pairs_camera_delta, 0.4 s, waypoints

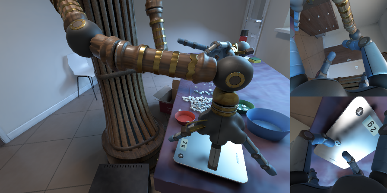R 224 194 451, 9 87 48, 49 -46 74, 36, tips 0 -28 163, 143 0 160, 0 28 163, -143 0 160. L 213 -137 542, -86 31 -42, 18 -58 -79, 36, tips 0 28 179, 146 0 158, 0 -27 178, -144 0 160. Camera 446, -9 -88 -48

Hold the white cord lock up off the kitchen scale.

R: position x=+0 y=+4 z=+2 rotation rx=-0.3 ry=+0.4 rz=+0.3 grip=-1 thumb thumb_x=+0 thumb_y=+0 thumb_z=+0 index index_x=+2 index_y=+0 index_z=-2 middle middle_x=+0 middle_y=+1 middle_z=+0 ring ring_x=-3 ring_y=+0 ring_z=-2 | L: position x=+0 y=+0 z=+0 rotation rx=+0.1 ry=+0.0 rz=-0.4 grip=-1 thumb thumb_x=+0 thumb_y=-1 thumb_z=-1 index index_x=-1 index_y=+0 index_z=+1 middle middle_x=+0 middle_y=+0 middle_z=+0 ring ring_x=-3 ring_y=+0 ring_z=-3
